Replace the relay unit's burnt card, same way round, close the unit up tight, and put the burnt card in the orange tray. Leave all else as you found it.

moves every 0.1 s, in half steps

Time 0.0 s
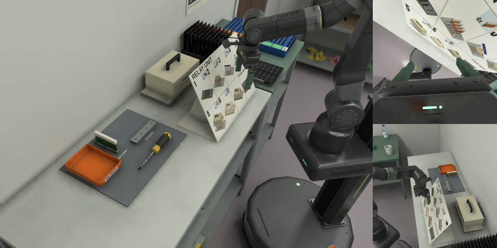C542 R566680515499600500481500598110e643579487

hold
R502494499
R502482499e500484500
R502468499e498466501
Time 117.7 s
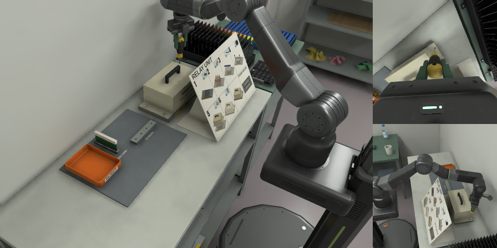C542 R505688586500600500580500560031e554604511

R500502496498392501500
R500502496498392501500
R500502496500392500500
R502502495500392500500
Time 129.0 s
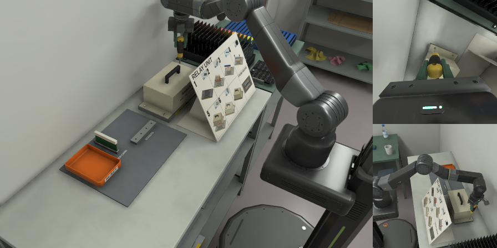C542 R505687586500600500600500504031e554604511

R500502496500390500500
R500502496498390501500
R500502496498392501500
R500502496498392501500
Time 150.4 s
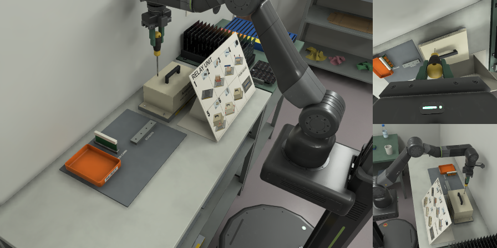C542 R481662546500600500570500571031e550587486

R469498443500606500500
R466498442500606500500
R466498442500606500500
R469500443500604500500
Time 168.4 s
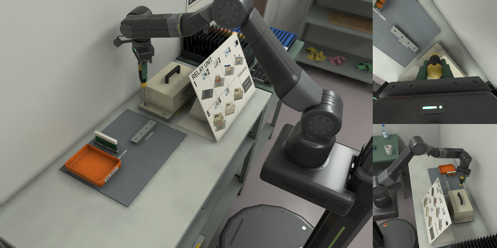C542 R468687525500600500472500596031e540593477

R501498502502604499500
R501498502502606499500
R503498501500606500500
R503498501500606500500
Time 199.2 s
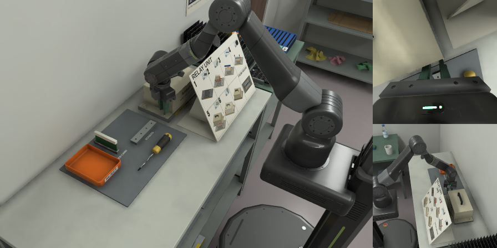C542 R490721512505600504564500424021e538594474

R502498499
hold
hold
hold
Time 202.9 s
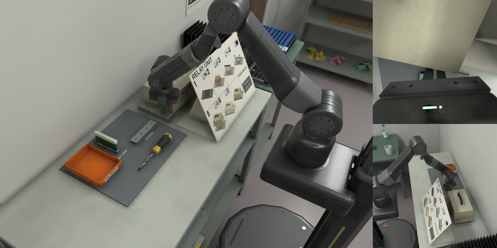C542 R490725512501600507598500479008e537595474

R502496499
R502492499
R502490499
R502486499
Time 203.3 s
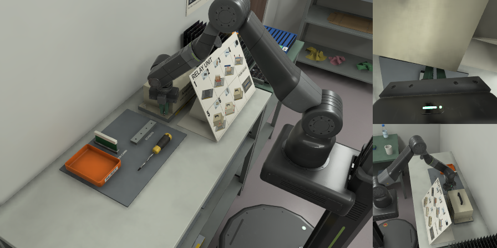C542 R490724512501600507598500479008e538594474

R498476494
R491466486
R473474461
R454490434
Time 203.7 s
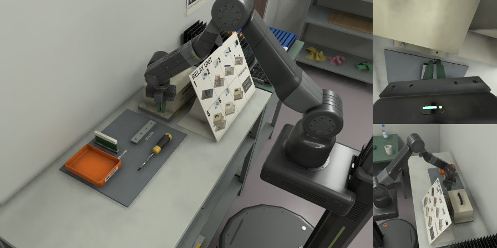C542 R486718506501600507598500479008e539591470

R445502420
R444504416
R444506416
R444506418
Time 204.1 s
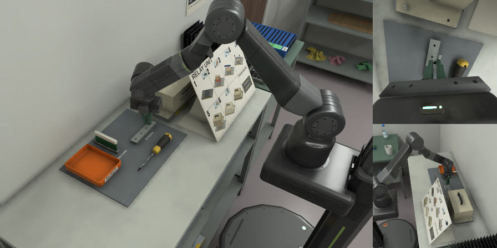C542 R473720488502600507598500479008e533595460

R446506424
R454506434
R471512455
R488516479
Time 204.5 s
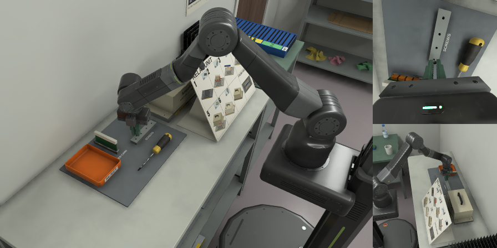C542 R465722476502600507598500479008e528600452

R499510496
hold
R503498501
hold
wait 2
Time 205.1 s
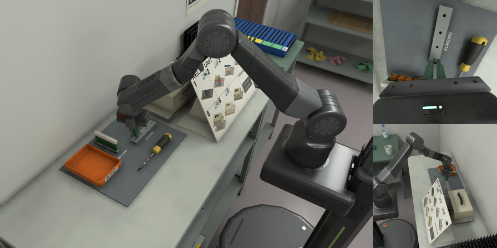C542 R465723476501600507598500479008e528601451

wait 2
R501506502
R501512502
R501512502
R501506502
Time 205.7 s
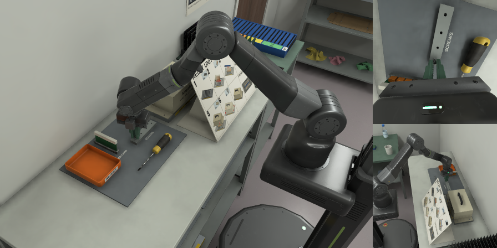C542 R464725476502600507598500479008e527603452

R503504501
R503504501
hold
hold
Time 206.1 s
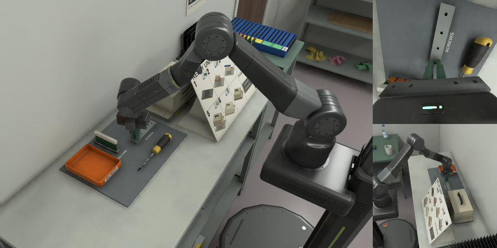C542 R464726476501600507598500479008e526603452

hold
R503504501
R503508501500500500511
R503506501
hold
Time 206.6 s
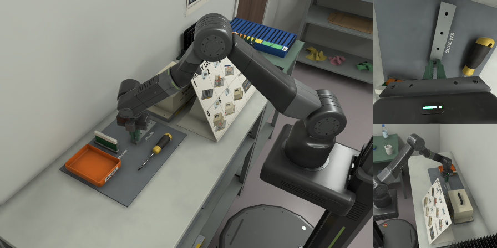C542 R464728476502600507598500479008e526604452

hold
hold
hold
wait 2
R504480505500502500500
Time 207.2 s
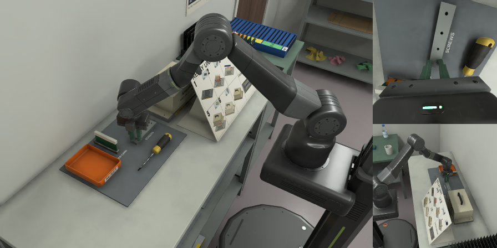C542 R464728476501600507598500479019e526604452

R504462516500506500500
R505466549500520500500
R510482584500532500500
R510492603500538500500
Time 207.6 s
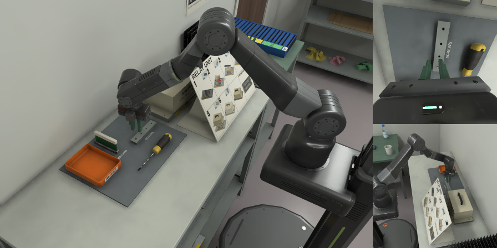C542 R465722486503600506594500466019e528602457

R513494606500540500500
R513494606500542500500
R513496604500542500500
R511496598501540502500
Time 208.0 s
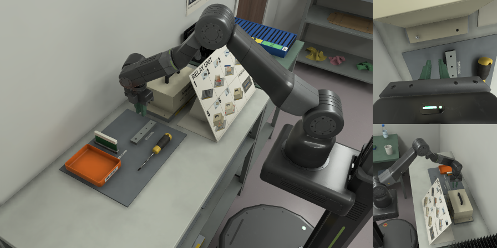C542 R467721509505600505579499439019e528605471

R510496590503536501500
R508498569502526499500
R506498545500516500500
R503498520500508500500
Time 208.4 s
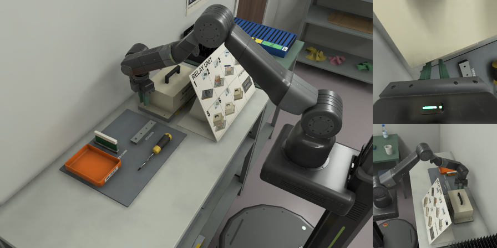C542 R469721524505600504565500424019e529609480

R502498506
hold
hold
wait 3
R502510499
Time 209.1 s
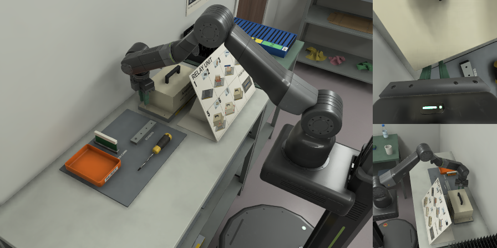C542 R469721525505600504564500424019e529610480

R504522499
R504524499
R502518499
hold
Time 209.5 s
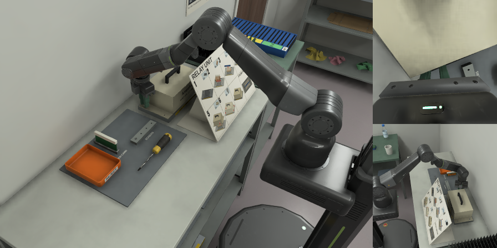C542 R469725525505600504564500424019e528612481

R502502499
R502498499500500500481
hold
hold
hold
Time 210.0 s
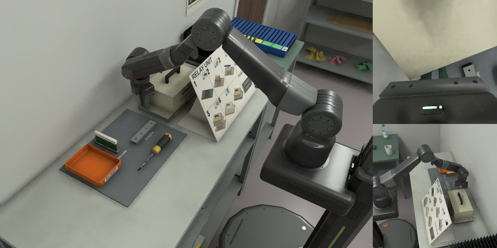C542 R469726525506600504564500424009e527613481

hold
hold
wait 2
R502498499501486502500
R502498499501470502500
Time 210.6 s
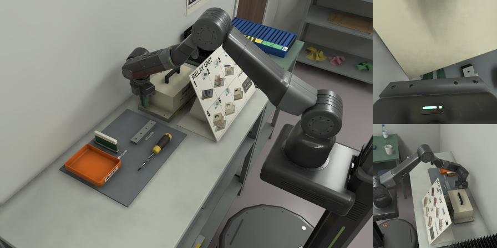C542 R469726525505600504567500426008e528612481

R502498499500452500500
R502498499500438500500
R502496499500438500500
R502496499500446500500
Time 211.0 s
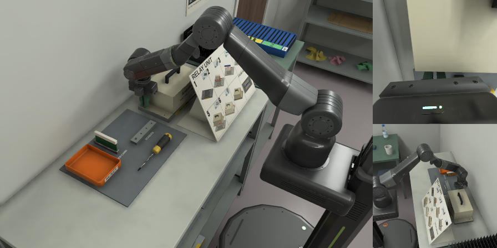C542 R469726525502600506593500463008e528611480

R502498499500460500500
R502498499500474500500
R502494499500488500500
R502492499
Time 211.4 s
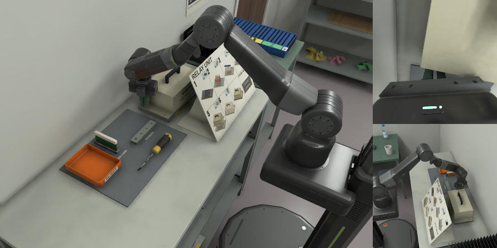C542 R469725525501600507598500479008e529610480

hold
hold
hold
R503494501
R503492501
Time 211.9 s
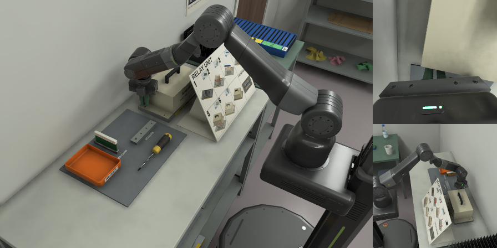C542 R469724525501600507598500479008e529610480

R502490499
R501486497
R502476495
R503468484
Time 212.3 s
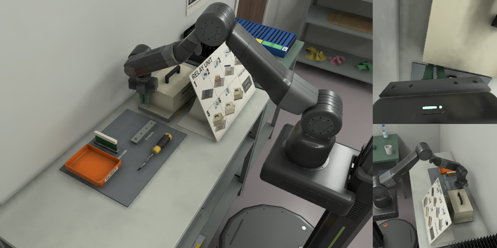C542 R469721524501600507598500479008e530608479

R502474454
R502488425
R501498410
R501502404
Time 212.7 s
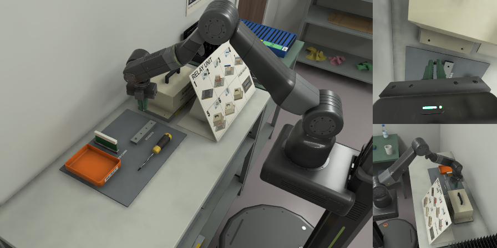C542 R469719511501600507598500479008e531602471

R503506403
R502506406
R502506412
R502506425
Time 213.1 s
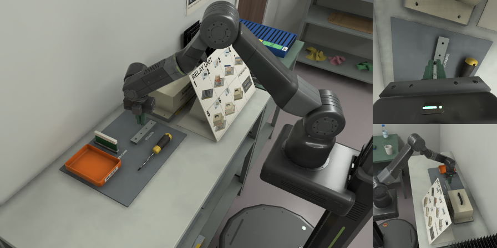C542 R469720488501600507598500479008e530599460

R504512452
R502516478
R502512495
hold
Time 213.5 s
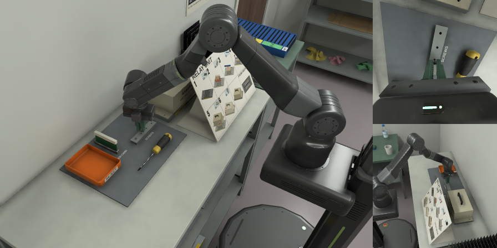C542 R469723484502600507598500479008e529600456

hold
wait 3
R501506502
R501514502
R503514501
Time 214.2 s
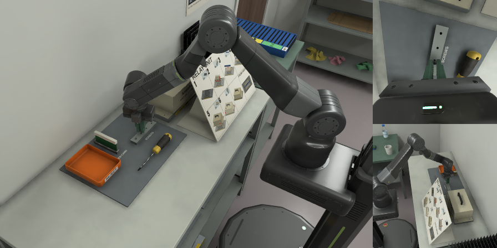C542 R469725484502600507598500479008e528601456

R503508501
R503504501
R503504501
hold
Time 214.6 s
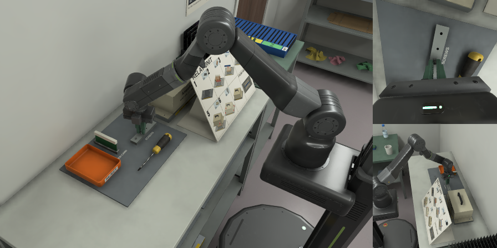C542 R469726484501600507598500479008e528602456

hold
hold
R502502499
R502508499500500500511
hold
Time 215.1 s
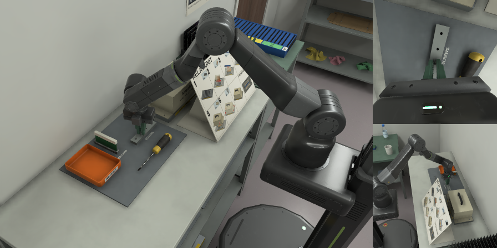C542 R469728484502600507598500479008e527602456

hold
hold
hold
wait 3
R504478505500496500500
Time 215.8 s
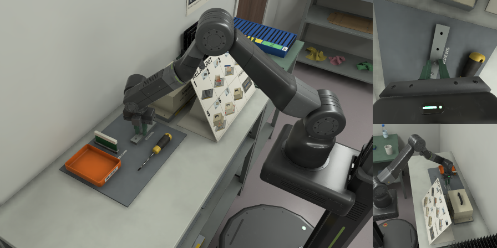C542 R469728484502600507598500479019e527602456

R507456512500490500500
R515440539498472501500
R524440566496452500500
R530440581495440498500
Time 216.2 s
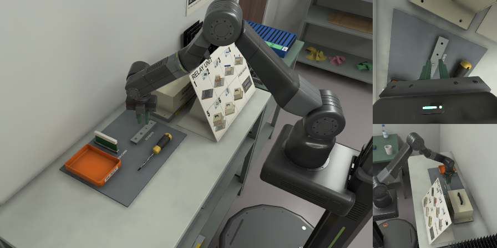C542 R472717492500600506600500500019e533596461

R530442583497438497500
R532442582497438499500
R533440584497436499500
R531440584497436499500
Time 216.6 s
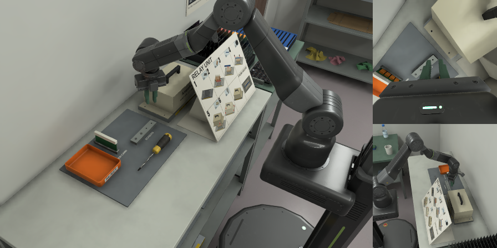C542 R478705510499600503589499545019e541589470

R530444583497436499500
R530446583498436501500
R534448586498436501500
R535456589498436501500
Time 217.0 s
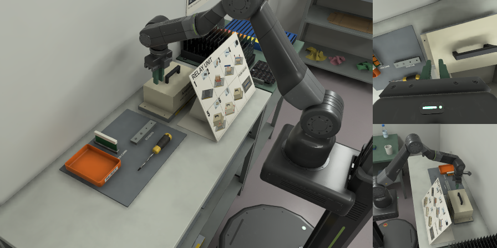C542 R484693528498600501559500581019e548586479

R534468592498436501500
R535484596501436502500
R536494598501436502500
R538502597499436503500
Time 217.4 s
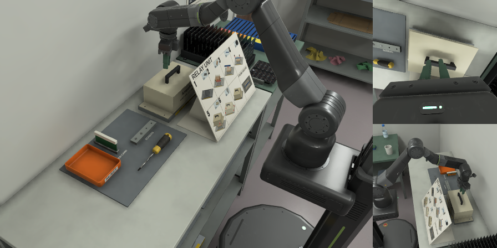C542 R492689549497600499515501599019e551588490

R537506595499438503500
R535516596501438504500
R535524594501436504500
R535532589501436504500
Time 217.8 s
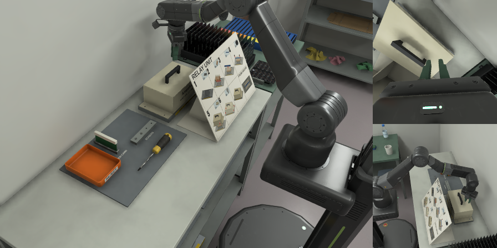C542 R499692570496600497469502595019e553597503

R533540584501440504500
R526562565501452504500
R517582545501468502500
R508588521501484502500
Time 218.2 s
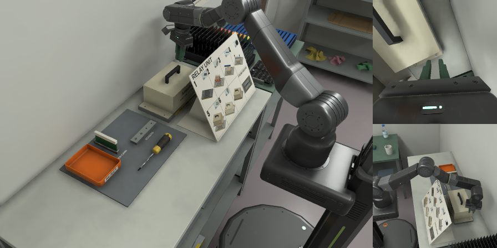C542 R505705585495600495437501578019e552610515

R504584505
R501566497
R501542497
R501518497
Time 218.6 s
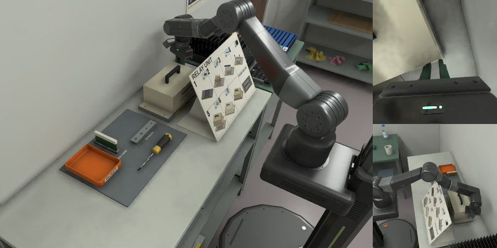C542 R505720586495600495436500577019e550618518

R501504497
hold
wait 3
R500498496
hold
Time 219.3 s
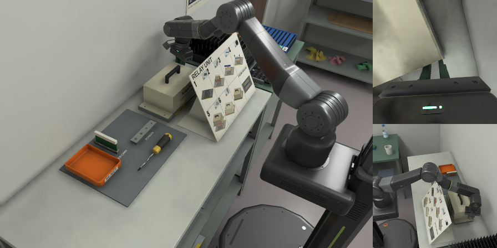C542 R505721586495600495436500577019e550618518

R499498496
hold
hold
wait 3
R501508497
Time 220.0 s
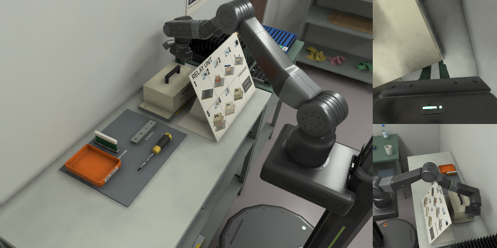C542 R505721585495600495436500577019e550618518

R501520497
R501524497
R501516497
R501506497
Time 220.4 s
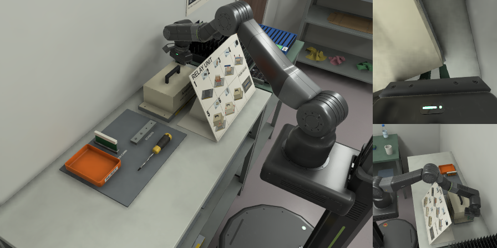C542 R505725585495600495436500577019e549621519

hold
R501498497500500500481
hold
hold
hold
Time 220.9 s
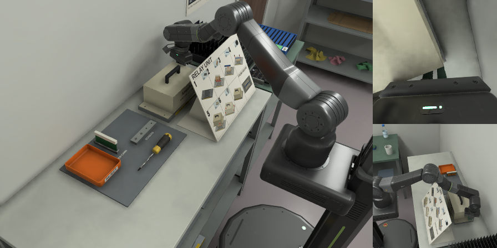C542 R505726585495600495436500577008e549621519

hold
hold
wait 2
R501498497502486499500
R501498497502470499500
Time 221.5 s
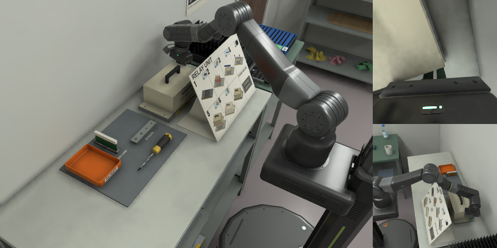C542 R505726585495600495430500572008e549621519

R499498498500452500500
R499498498500438500500
R501498497500436500500
R501496497501446502500
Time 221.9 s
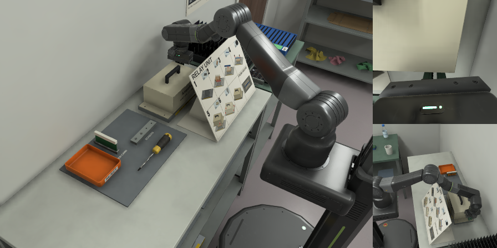C542 R505726585498600494407500536008e548623519

R499496498501462502500
R499496498500474500500
R499496498
R499494498500496500500
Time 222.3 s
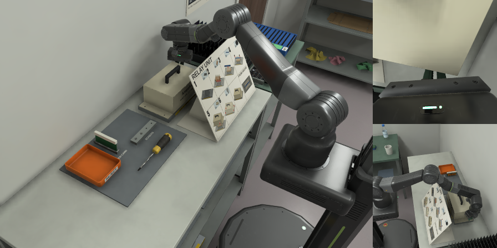C542 R505726585499600493402501521008e548623519

R499492498
hold
R501498497
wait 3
R501494497
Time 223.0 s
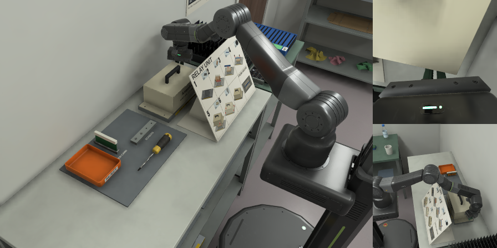C542 R505725585499600493402500520008e548623519

R501490497
R501488497
R501484497
R501468497
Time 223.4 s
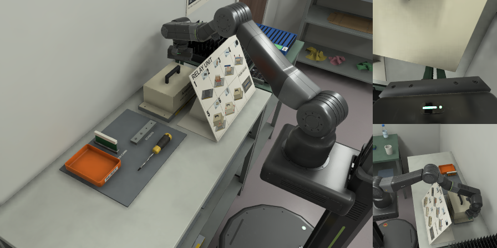C542 R505723585499600493402500520008e549622519

R501444497
R501416497
R499398496
R495396481
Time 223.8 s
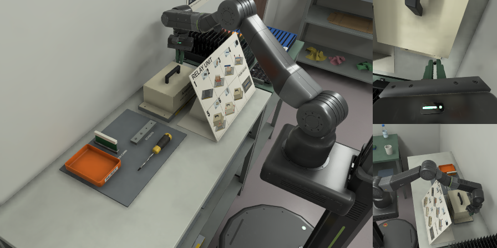C542 R505707585499600494402500521008e551613516

R487404460
R480424433
R472444412
R468460401
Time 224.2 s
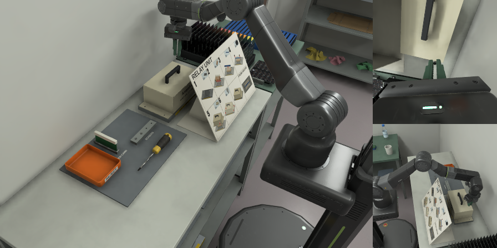C542 R500690572499600494402500521008e552600506

R466470397
R466482395
R466490395
R468496395
